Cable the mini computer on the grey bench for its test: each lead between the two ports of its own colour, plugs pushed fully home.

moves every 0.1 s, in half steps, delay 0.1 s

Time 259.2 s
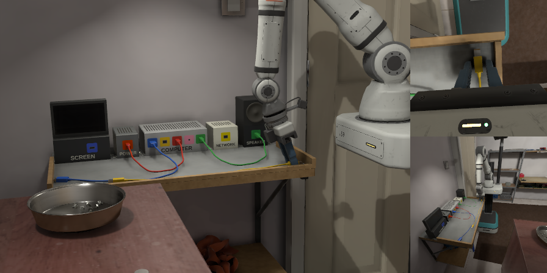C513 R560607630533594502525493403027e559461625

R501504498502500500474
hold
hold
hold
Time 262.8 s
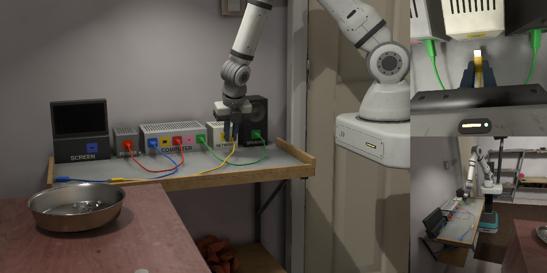C513 R517597671493595532597499525014e563459639

hold
hold
hold
R500506506499500504500
R498508515500498506500
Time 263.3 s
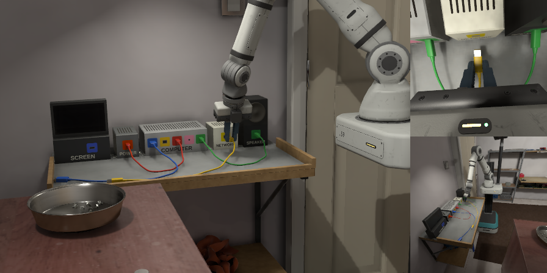C513 R517597671492595532597499525014e563459640

R499508519
R498506517500500502500
R497504513
R497502513
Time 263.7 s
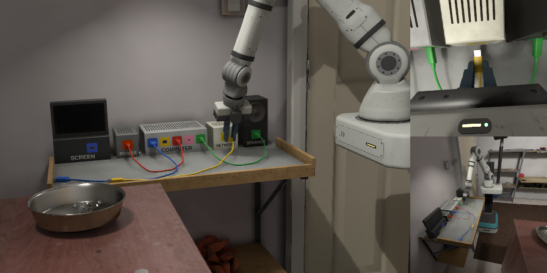C513 R516598675490594531597502526014e562460642

R499502513
R499504513
R498504515
R497504519
